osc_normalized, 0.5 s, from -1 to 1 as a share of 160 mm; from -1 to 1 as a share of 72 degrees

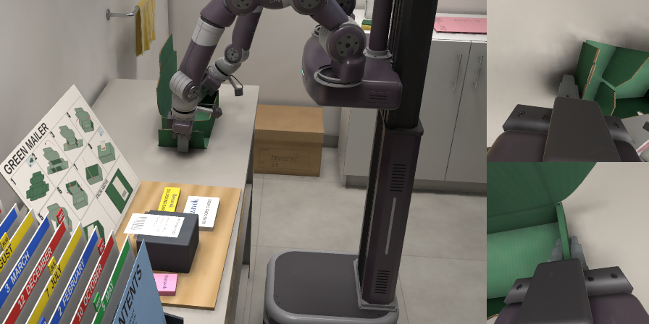R 491 -107 22, 62 -5 -78, -2 -100 5, 15. L 477 205 18, 9 -29 -95, -1 -96 29, 0. Base. Camera 205 1858 881, 5 -88 -48, -100 -7 2

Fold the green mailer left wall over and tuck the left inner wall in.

[0.000, 0.000, 0.000, 0.000, 0.000, 0.000, 0.77, -0.005, -0.067, 0.163, 0.000, 0.000, 0.000, 1.00, 0.000, 0.000, 0.000]
